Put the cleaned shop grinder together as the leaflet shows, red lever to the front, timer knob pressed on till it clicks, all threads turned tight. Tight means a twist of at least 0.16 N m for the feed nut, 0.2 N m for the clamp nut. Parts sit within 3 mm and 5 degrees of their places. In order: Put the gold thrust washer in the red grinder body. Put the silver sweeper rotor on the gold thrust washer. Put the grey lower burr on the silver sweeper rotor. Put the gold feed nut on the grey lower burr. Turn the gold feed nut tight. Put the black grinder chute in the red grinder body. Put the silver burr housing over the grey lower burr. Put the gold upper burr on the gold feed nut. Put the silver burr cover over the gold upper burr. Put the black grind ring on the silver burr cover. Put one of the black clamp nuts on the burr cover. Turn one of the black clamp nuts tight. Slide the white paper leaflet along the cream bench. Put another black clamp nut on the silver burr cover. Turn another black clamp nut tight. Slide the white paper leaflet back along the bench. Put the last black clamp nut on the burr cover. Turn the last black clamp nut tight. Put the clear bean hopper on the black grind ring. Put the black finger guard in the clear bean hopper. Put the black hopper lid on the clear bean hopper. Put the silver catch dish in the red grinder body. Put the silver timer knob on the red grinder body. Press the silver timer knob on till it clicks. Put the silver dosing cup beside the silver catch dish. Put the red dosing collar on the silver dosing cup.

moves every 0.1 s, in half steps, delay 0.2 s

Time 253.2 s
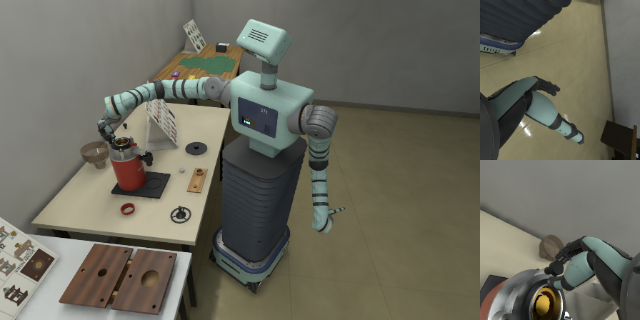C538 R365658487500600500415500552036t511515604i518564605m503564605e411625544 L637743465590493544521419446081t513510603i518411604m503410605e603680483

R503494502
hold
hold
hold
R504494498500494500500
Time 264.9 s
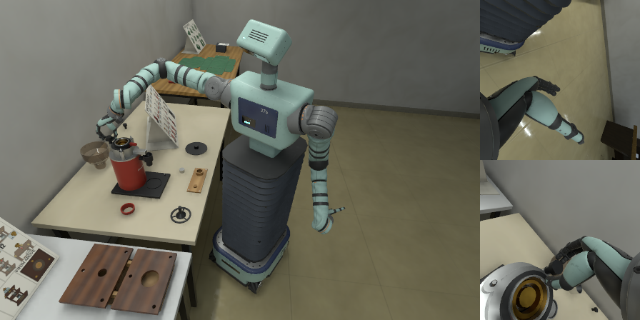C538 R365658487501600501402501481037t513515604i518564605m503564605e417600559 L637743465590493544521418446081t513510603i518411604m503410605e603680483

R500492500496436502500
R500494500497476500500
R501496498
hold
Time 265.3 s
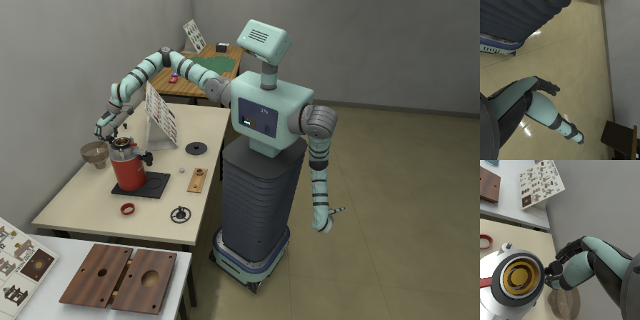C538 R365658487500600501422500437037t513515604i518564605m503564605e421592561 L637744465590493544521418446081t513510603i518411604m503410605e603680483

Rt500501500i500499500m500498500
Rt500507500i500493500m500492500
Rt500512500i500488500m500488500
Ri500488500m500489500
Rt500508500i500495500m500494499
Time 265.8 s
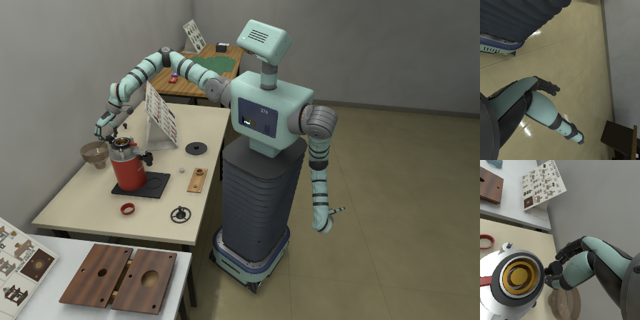C538 R365658487501600500422501437030t513518604i518560605m503559606e421592561 L637743465590493544521419446081t513510603i518411604m503410605e603680483

Rt501509498i500494498m500496498
Rt503524491i499485494m500491496
Rt505536481i499477489m501487493
Rt503531485i499480491m501488494
Rt502524490i500484494m501490496
R502496501499504502500i500483494
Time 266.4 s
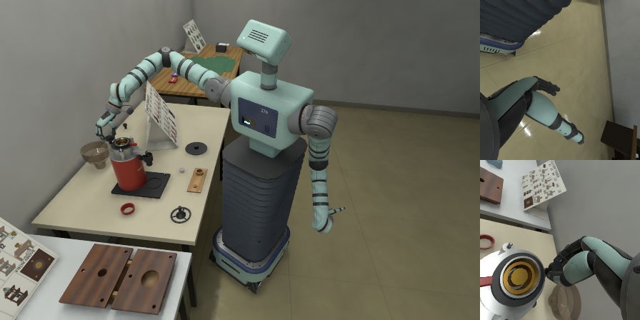C538 R365658487501600500422501437018t513524604i517554605m503555605e421592561 L637744465590493544521419446081t513510603i518411604m503410605e603680483

R503496500500534500500i499484494
R503496500501574498500t502525490
R502496501502594501500t504528488i499482493m500488495
R500496503502600501500t508531485i499480491m500486493e466562459
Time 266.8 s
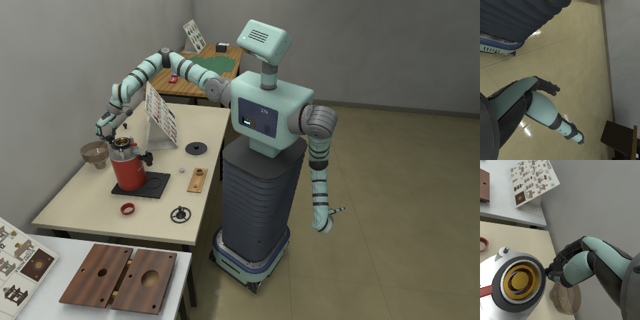C538 R366658486501600500408501461018t509524604i518554605m504556606e419596560 L637744465590493544521419446081t513510603i518411604m503410605e603680483

R500496503502600501500t510534483i499478490m500484493
R502496504502598501500
R502496507502600501500t513533483m501484493
R505496506503598500500
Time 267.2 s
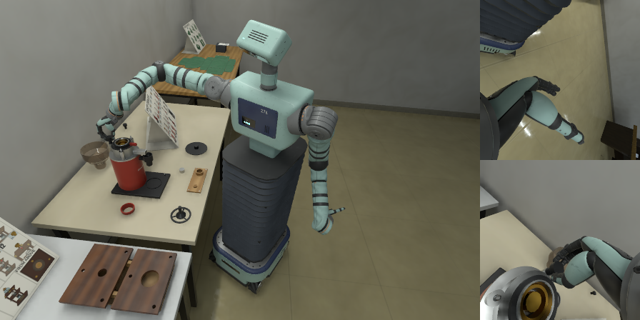C538 R365658486501600499406501535018t505525603i515554604m502556605e412609549 L637743464589493544521419446081t513510603i518411604m503410605e602680483

R508494506503564500500t516535482e485496444
R510494503502524501500
Rt519535482m501487494
hold
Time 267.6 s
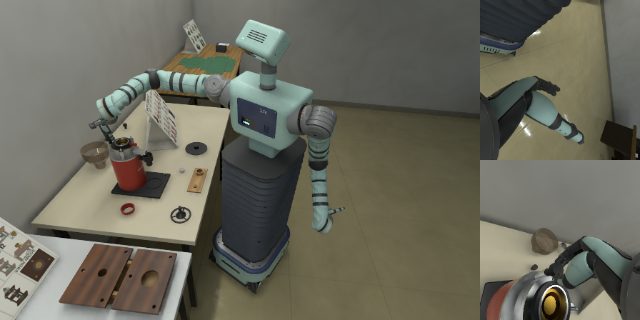C538 R364658487500600500433500574017t504524603i514554604m503553605e408610539 L637743465590493544521419446081t513510603i518411604m503410605e603680483

Rt514530486i503479492m501491496
Rt506513497i502491498m500496499
Rt499499500i499500500m500501500
Rt498498500i496501499m500502500
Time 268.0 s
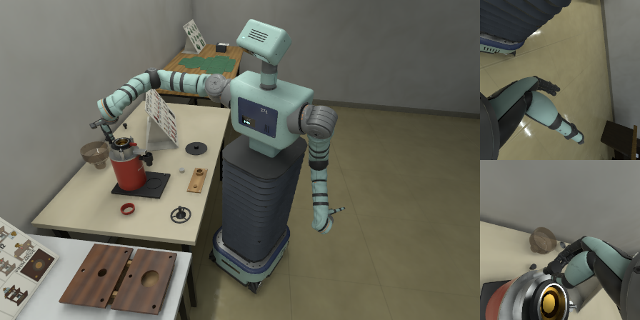C538 R365658487499600501433499574016t507525603i519555605m503552604e408610539 L637743465590493544521418446081t513510603i518411604m503410605e603680483

Rt499498500m500502500
Rt500497500i499501500m500502500
Rt501495500i499503500m500504500
Rt504492501i500508500m501509500
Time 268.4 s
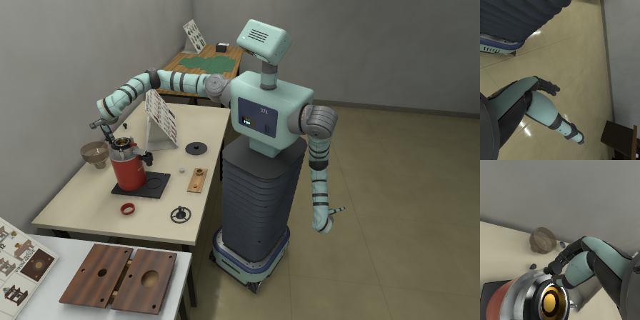C538 R365658487500600501433499575022t505522603i515558605m502556605e408610538 L637743465590493544521419446081t513510603i518411604m503410605e603680483

Rt505493501i501510500m501509500
Rt505496501i502506500m501505500
R502496501t504499500i502500500
Rt503500500i502497500m500499500
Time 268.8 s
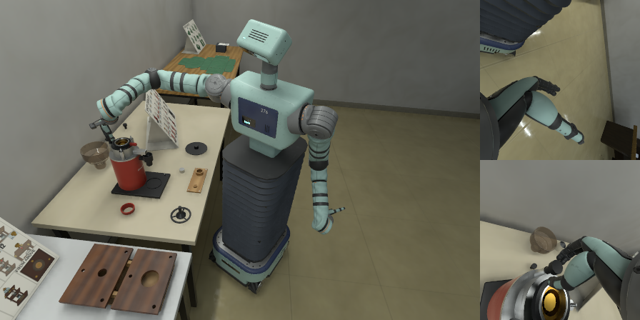C538 R365658487500600500433500575038t510515604i516567605m503565605e408610538 L637744465590493544521419446081t513510603i518411604m503410605e603680483

R502496501500498500500i501497500
R503496502500472500500
R504496501500436500500
R504496501498418499500
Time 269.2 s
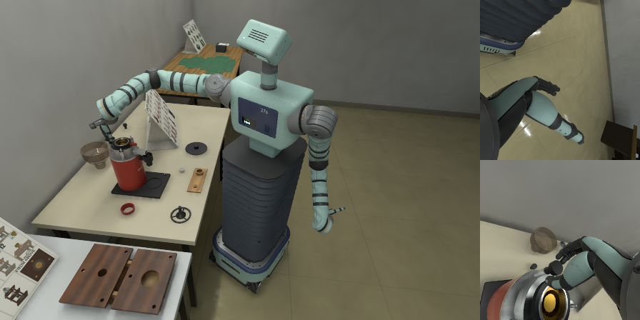C538 R365658487500600500427500568036t512515604i517564605m503564605e409610540 L637744465590493544521419446081t513510603i518411604m503410605e603680483

R503496502497412500500
R502496501499412502500
R503494500499412502500
R504494498498412499500
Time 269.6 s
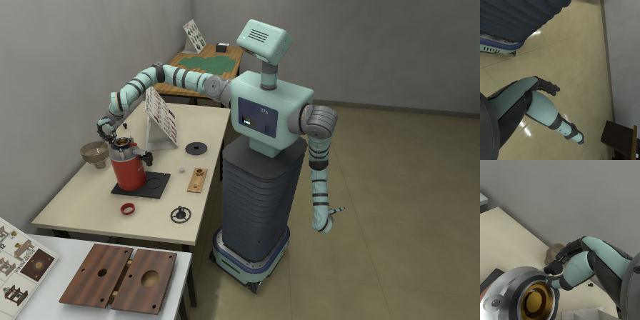C538 R365658487500600501400500510036t512515604i517564605m503564605e414605554 L637743465590493544521418446081t513510603i518411604m503410605e603680483

R504494498498414499500
R501494498497442500500
R500494500
hold
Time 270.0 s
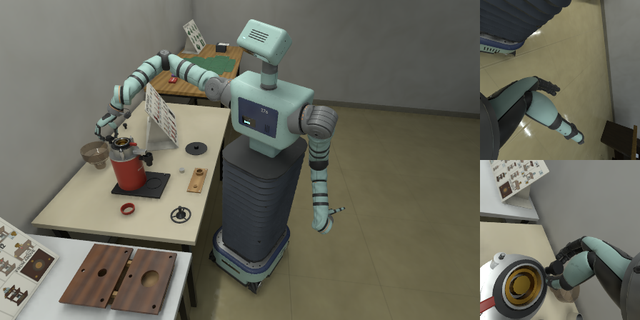C538 R366658487500600501411500454036t512515604i517564605m503564605e420594561 L637744465590493544521418446081t513510603i518411604m503410605e603680483

hold
Rt500501500i500499500m500499500
Rt500507500i500493500m500493500
Rt500511500i500489500m500488500
Rt500511500i500489500m500488500
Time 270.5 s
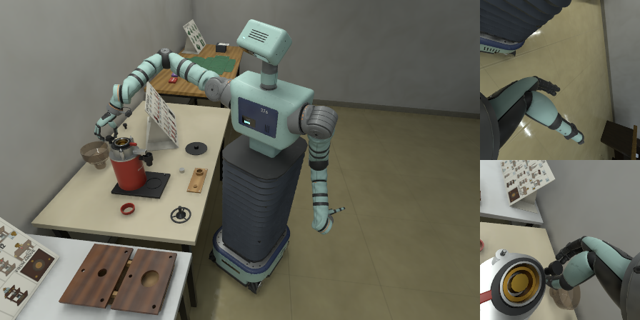C538 R365658487500600500412500453033t513516604i517562605m503562605e420594561 L637743465590493544521419446081t513510603i518411604m503410605e603680483

Rt500502500i500499500m500499500
Rt501513496i500492497m501497498
Rt503528488i500483493m501493495
Rt505536482i499477490m501488494
Rt503529487i499481493m500490496
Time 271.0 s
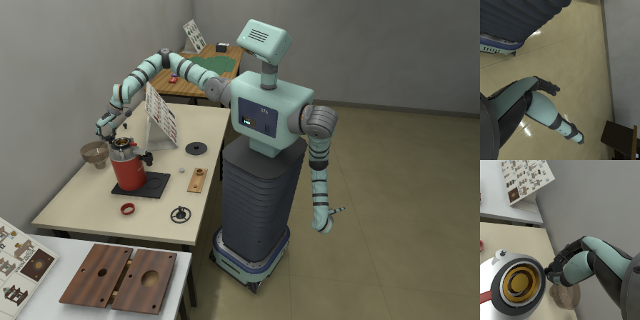C538 R365658487500600500412500453019t513524604i518555605m504556605e420594561 L637744465590493544521419446081t513510603i518411604m503410605e603680483

Rt503526489
Rt504530486i502479492m500488496
R502496501500528500500
R501496498500564500500t502525490i499483494m501490497
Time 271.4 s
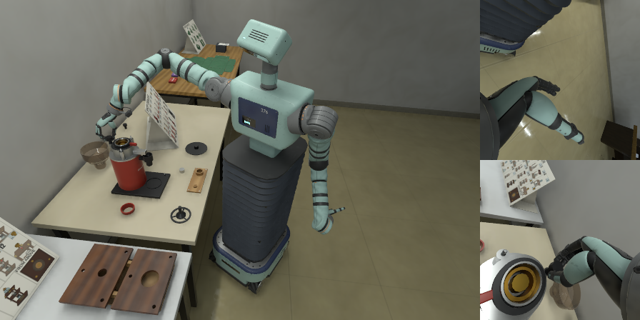C538 R365658487500600500412500453018t513525604i518555605m503555605e420594561 L637744465590493544521419446081t513510603i518411604m503410605e603680483

R501496498502582501500t504526489i497482493m501489496
R500496500502586501500t507530486i497481492m501488495
R500496503502584501500t511533484i497479491m501485494
R502496504502586501500t515534482i498479490m501484493
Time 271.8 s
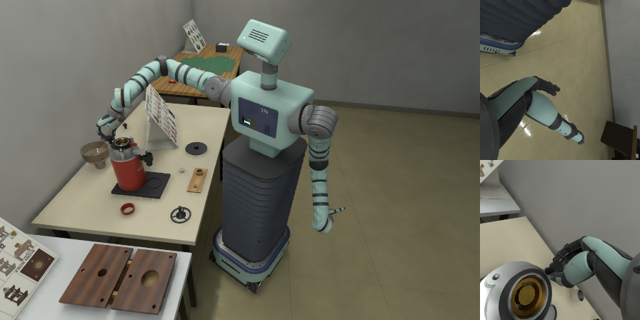C538 R365658486501600500400501507017t505525603i519553605m503556606e414605555 L637744465590493544521419446081t513510603i518411604m503410605e603680483

R504496505502586501500t518534483i496481491
R504494505503584500500t520532483m500483492
R506494509503556500500
R508492509502522501500t525532484i497484493
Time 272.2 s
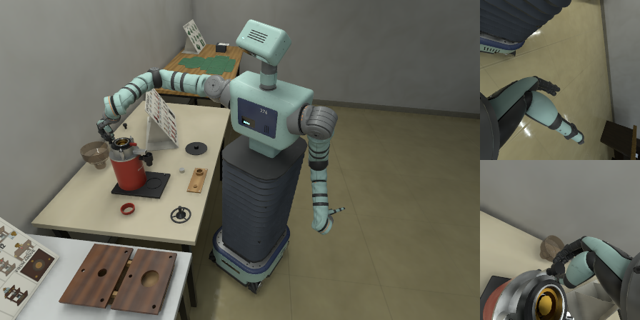C538 R364658486500600500424500565013t498528601i519549604m504558606e409611541 L637743464589493544521419446081t513510603i518411604m503410605e603680483

Rt527531484i497486493
Rt517527488m501486495
Rt515524491i499487494m501489496
Rt506511498i500494498m501495499
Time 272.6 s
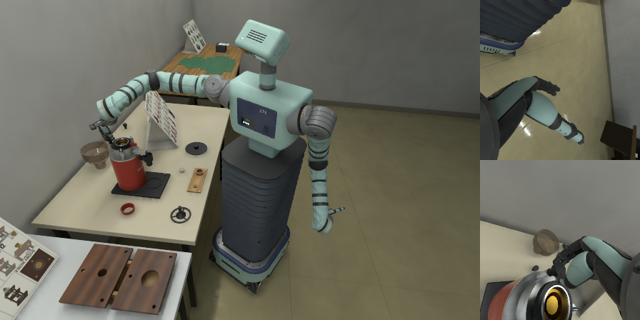C538 R364658486499600500430499571014t498527601i517550604m502557605e408611539 L637743465589493544520419446081t513510603i518411604m503410605e603680483

Rt500500499i500499500m499500500
Rt500499500i499500500m499501500
Rt500498500i499501500m499502500
R508496506t500498500i499500499m500503499
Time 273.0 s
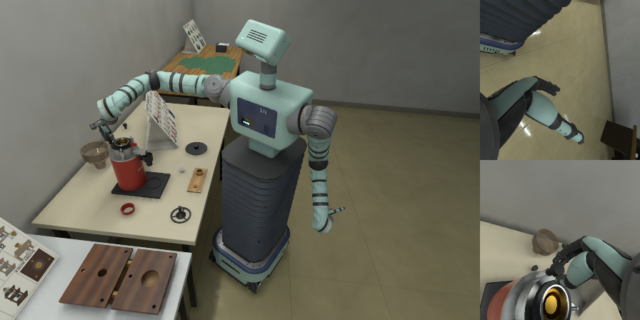C538 R364658486499600501430499572017t497526601i519553605m502558606e408611539 L637743465590493544521419446081t513510603i518411604m503410605e603680483

Rt501495500i499501499m500505500
Rt507489502i499508500m501508500
Rt511491503i499510500m501505500
Rt511494503i499510500m501501500
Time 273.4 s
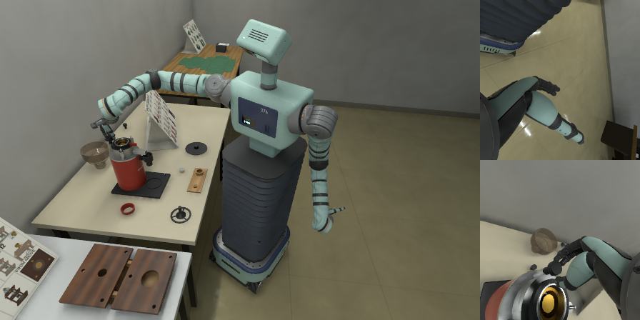C538 R365658487500600501431499572027t499521602i518558605m502563606e409611539 L637743465590493544521419446081t513510603i518411604m503410605e603680483

Rt508498501i500503500
Rt505499500i500499500
R502496501500498500500t503500500
R503496502498472499500i500498500
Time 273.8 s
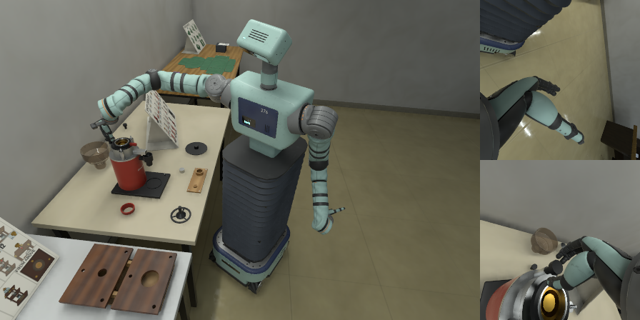C538 R365658487500600501431499572037t511515604i518565605m503564606e408611539 L637744465590493544521419446081t513510603i518411604m503410605e603680483

R504496501498438499500
R503496502499420502500
R503494502499414502500
R503494500500414500500
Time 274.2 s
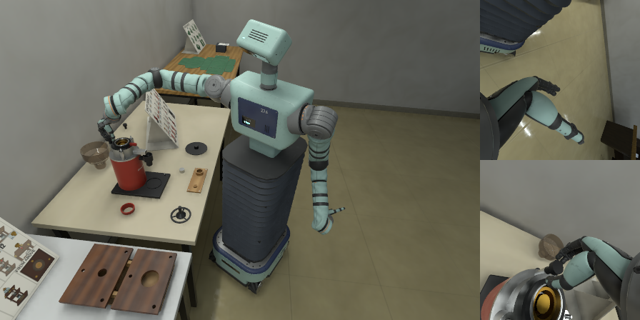C538 R365658487500600500408500540036t512515604i518564605m503564606e411610548 L637743465590493544521419446081t513510603i518411604m503410605e603680483

R503496500500414500500
R503496500498414499500
R503494500498418499500
R503494500497446500500
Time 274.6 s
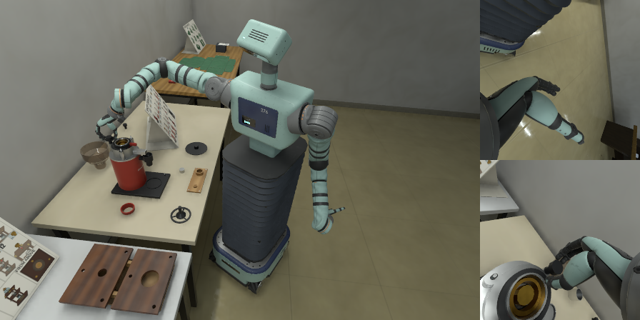C538 R365658487500600501403501475036t512515604i518563605m503564606e417600560 L637744465590493544521419446081t513510603i518411604m503410605e603680483

R500494500497478500500
R500496500
hold
Rt501501500i500499500m500498499
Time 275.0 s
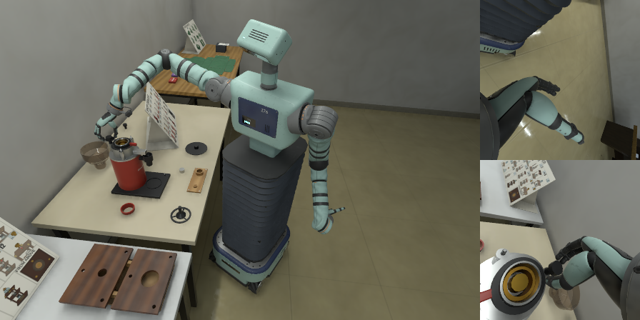C538 R365658487500600500412500452036t512515604i518563605m503564606e420595561 L637744465590493544521419446081t513510603i518411604m503410605e603680483

Rt501507500i500493500m500492499
Rt500512500i500489500m500487500
Rt500511500i500489500
Rt500506499i500496500m500499500
Rt502519494i500489496m501496497
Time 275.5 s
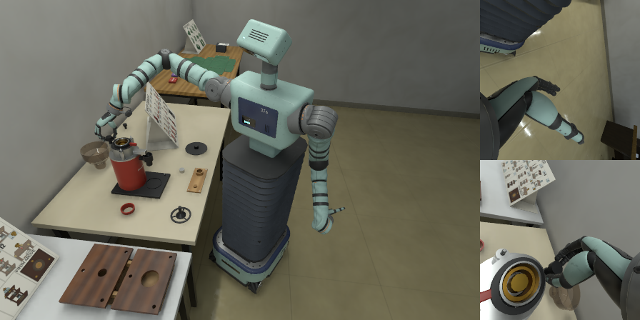C538 R365658487500600500412500452022t513522605i518557605m503556606e420595561 L637744465590493544521419446081t513510603i518411604m503410605e603680483

Rt504532485i499480491m501491494
Rt503530487i499481492
Rt503524490i499485494m500493497
hold
R503496500500504500500
R503496500500530500500
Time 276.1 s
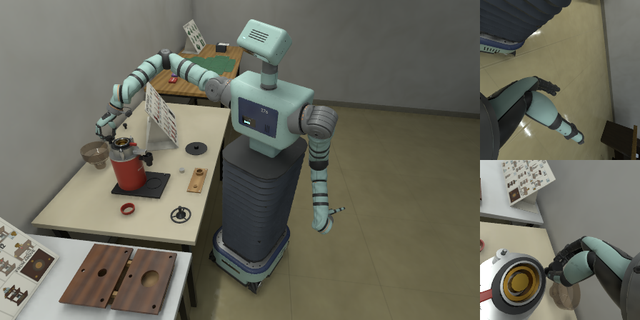C538 R365658487500600500412500452018t513524604i518555605m503555604e420595561 L637744465590493544521419446081t513510603i518411604m503410605e603680483

R501496498500564500500e480538483
R500496500500580500500t504525490i499483494m501491497
R500496500502584501500t507529487i498481493m501489496
R500496503502586501500t511531484i498480491m501487495
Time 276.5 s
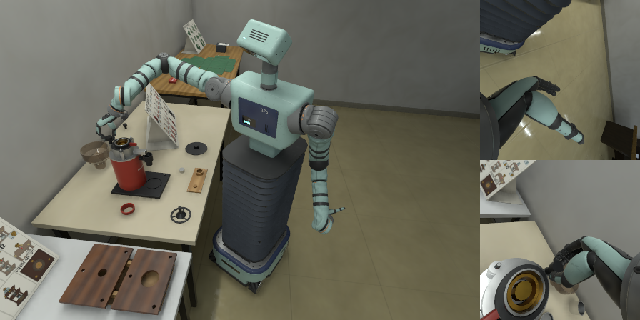C538 R365658487501600500400501490018t507525603i519554605m503556605e416602558 L637744465590493544521419446081t513510603i518411604m503410605e603680483

R502496504502586501500t514533483i497481491m500486494
R504496505502586501500t518533484m500485494
R502494507503584500500t520531484m499484493
R506492509503556500500t524531484
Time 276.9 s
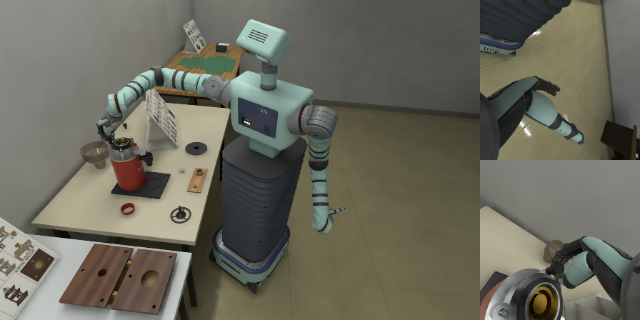C538 R365658486500600499415500553014t499528601i520550604m504558605e410611545 L637743464589493544521419446081t513510603i518411604m503410605e603680483

R508492506502522501500t527531483
R509492504
Rt528532482i498481491m501488494
Rt519530486i499481493m501492497
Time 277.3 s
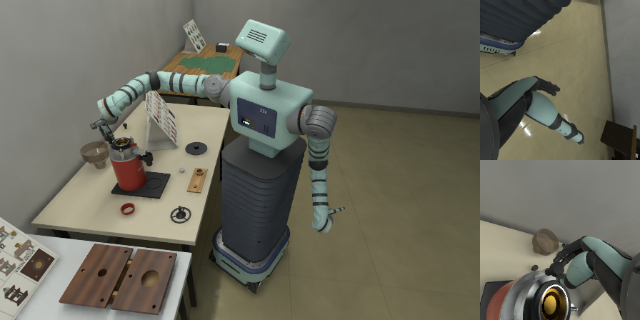C538 R365658487499600500430500572013t501528602i518554604m502553604e409611540 L637743465590493544521418446081t513510603i518411604m503410605e603680483

Rt507512497i499490497m501500500
Rt495499499i499498499m500504502
Rt495498499i499499499m500505501
R500496497498502499500t497497499i499500499
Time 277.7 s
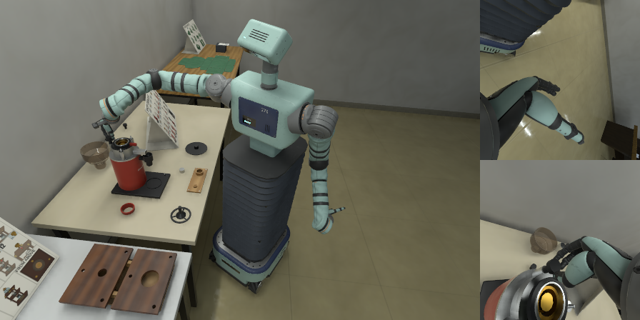C538 R365658487499600501431499572013t503528602i519556605m503552603e409611539 L637743465590494544521418446081t513510603i518411604m503410605e603680483

Rt500497500i499500500m500503500
Rt501494500i499503500m500505500
Rt506487502i500511500m500512501
Rt509487503i500515500m501514501
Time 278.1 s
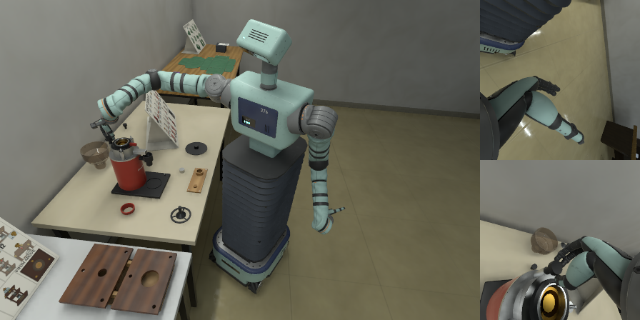C538 R365658487500600500431500573021t500524601i518558605m502557604e408611539 L637743465590493544521419446081t513510603i518411604m503410605e603680483

Rt509490503i500510501m501508501
Rt507495501i500502500m501502500
Ri500497500
R503496500t503499500m500499500
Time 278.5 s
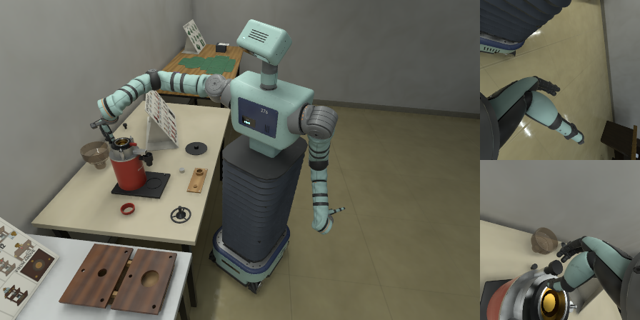C538 R365658487500600500431500573045t510512604i518571605m503569605e408611539 L637743465590493544521419446081t513510603i518411604m503410605e603680483

hold
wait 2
R502494501
R502474501e500480497
R505450504500498500500e502460504
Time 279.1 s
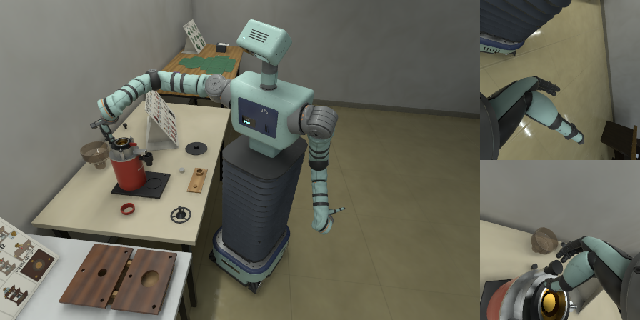C538 R365658487500600500431500573045t512511604i518568605m503568605e408611539 L637744465590493544521419446081t513510603i518411604m503410605e603680483

R509456532496490495500e513450540
R514476568492478491500e531446581
R516488588490470490500e550434600
R516496592490468487500
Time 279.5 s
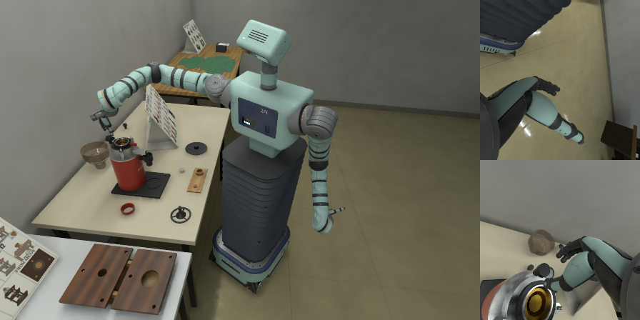C538 R366650494503600497425504566045t512511604i518568605m503568605e412601548 L637743464590493544521419446081t513510603i518411604m503410605e603680483

R514498588491468486500
R514498584492468487500
R514498584494468485500
R513498582492468484500
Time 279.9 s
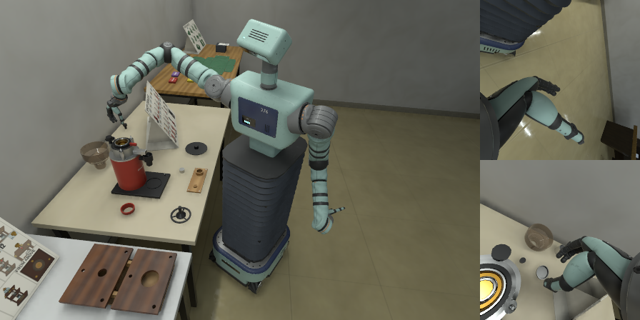C538 R370651514514599493412516545045t512511604i518568605m503568605e426582564 L637743465590493544521418446081t513510603i518411604m503410605e603680483

R512500584494470485500e551464526
R512500584496470485500e541480526
R513500582496468485500e533490523
R514500581498468483500
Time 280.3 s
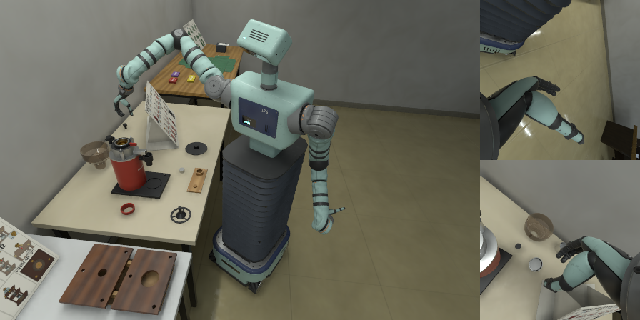C538 R373652533528596494407528523045t512511604i518568605m503568605e438573570 L637744465590493544521419446081t513510603i518411604m503410605e603680483

R514502578498468483500
R514500578499468484500
R515500576502468484500
R513502575504468485500
